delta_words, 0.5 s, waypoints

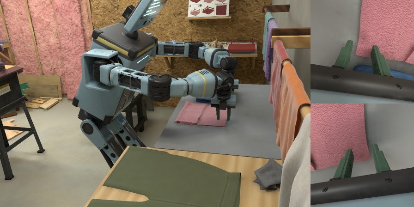R 292 632 1325, 6 97 22, 96 0 -28, 37. L 355 633 1524, -6 97 -22, -96 0 28, 37. Base. Camera 1512, -3 38 93, 100 7 0

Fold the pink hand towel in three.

R left 2 down 25 away 1 L left 4 down 26 away 2 tipaway 0
